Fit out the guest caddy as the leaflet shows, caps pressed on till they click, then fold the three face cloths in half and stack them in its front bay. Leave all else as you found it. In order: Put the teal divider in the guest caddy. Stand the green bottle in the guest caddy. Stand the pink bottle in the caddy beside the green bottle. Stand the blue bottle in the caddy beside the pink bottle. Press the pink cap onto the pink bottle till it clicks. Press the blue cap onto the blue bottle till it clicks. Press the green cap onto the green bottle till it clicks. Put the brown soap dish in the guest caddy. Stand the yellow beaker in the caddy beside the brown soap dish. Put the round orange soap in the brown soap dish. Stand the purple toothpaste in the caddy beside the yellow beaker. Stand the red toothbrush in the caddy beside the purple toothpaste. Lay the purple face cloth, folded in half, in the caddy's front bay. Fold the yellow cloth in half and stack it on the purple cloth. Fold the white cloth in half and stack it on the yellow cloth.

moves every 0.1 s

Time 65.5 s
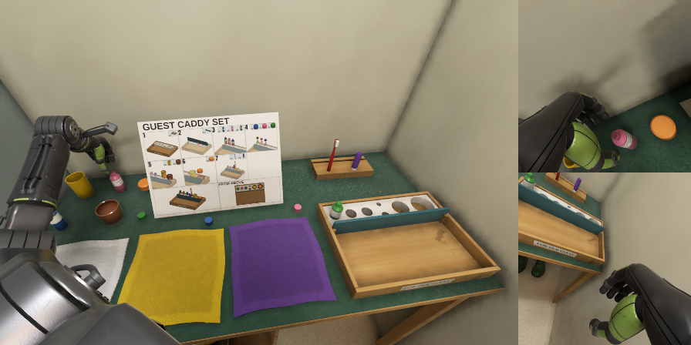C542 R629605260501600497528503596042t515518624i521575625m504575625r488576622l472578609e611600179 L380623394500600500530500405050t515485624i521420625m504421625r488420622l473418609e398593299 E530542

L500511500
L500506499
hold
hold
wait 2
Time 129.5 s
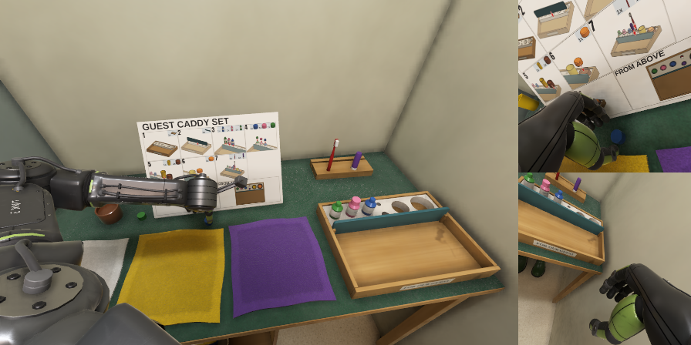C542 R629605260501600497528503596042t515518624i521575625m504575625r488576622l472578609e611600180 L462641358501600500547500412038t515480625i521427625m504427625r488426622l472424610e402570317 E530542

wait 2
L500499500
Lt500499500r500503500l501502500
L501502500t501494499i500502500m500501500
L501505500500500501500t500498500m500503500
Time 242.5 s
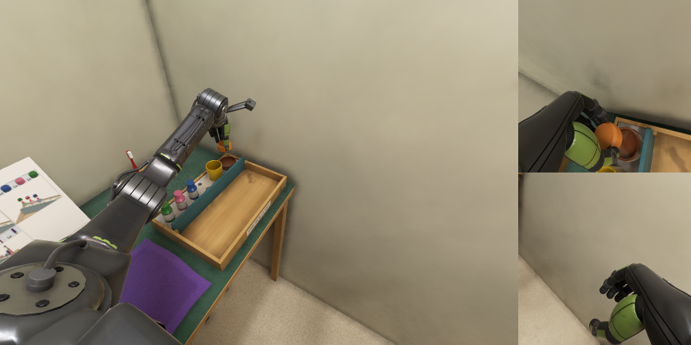C542 R629605260501600497529503596042t515518624i521575625m504575625r488576622l472578609e610600179 L473619419506600501521500402041t515482624i521428626m503425625r487433621l472410609e439590330 E530542

L502518501t501487498m501507498
L501519500
L500518500
L500518499
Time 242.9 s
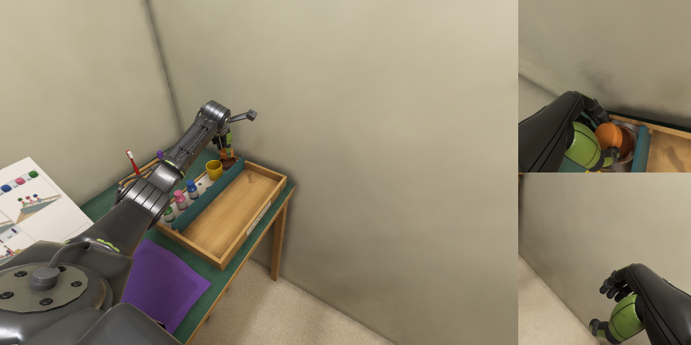C542 R629605260501600497529503596042t515518624i521575625m504575625r488576622l472578609e610600179 L474627420506600501521500402041t516482624i521428626m504425625r487433621l472410609e440593329 E530542

L500514499
L500509499
L499504499
L499501499
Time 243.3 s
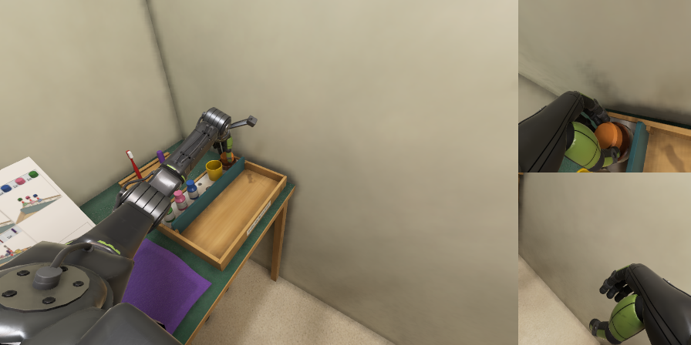C542 R629605260501600497529503596042t515518624i521575625m504575625r488576622l472578609e610600179 L474631420506600501521500402041t516482624i521428626m504425625r487433621l472410609e440595328 E530542

hold
hold
hold
hold
L499498498
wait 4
L500500499
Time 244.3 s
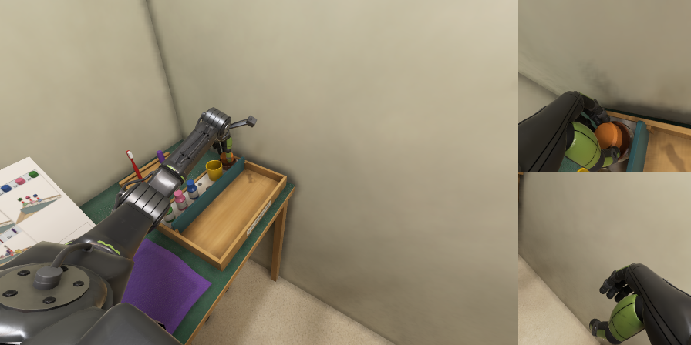C542 R629605260501600497529503596042t515518624i521575625m504575625r488576622l472578609e610600179 L474631419506600501521500402041t516482624i521428626m504425625r487433621l472410609e440595328 E530542

L500502499
L500504499
L500504499
L499504499
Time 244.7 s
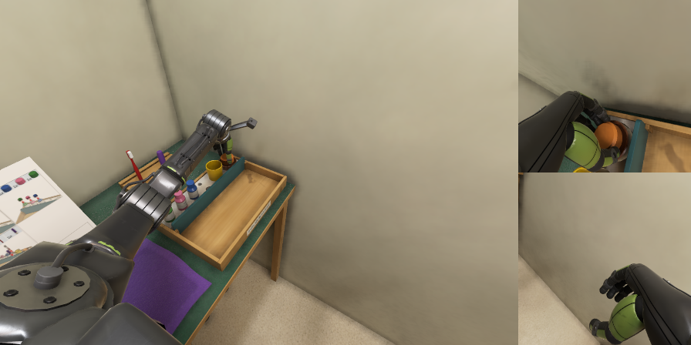C542 R629605260501600497529503596042t515518624i521575625m504575625r488576622l472578609e610600179 L474633419506600501521500402041t516482624i521428626m504425625r487433621l472410609e440596327 E530542

L499504499
L500504499
L500503499
L499501499500499501500
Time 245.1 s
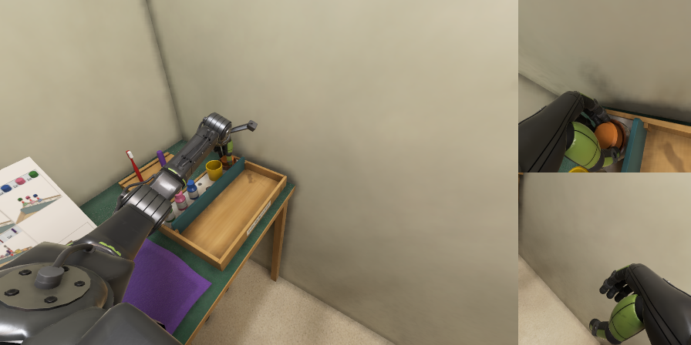C542 R629605260501600497529503596042t515518624i521575625m504575625r488576622l472578609e610600179 L474635419506600501521500402041t516482624i521428626m504425625r487433621l472410609e441596327 E530542

L499501499
L499500499500500500500
L499499499
hold
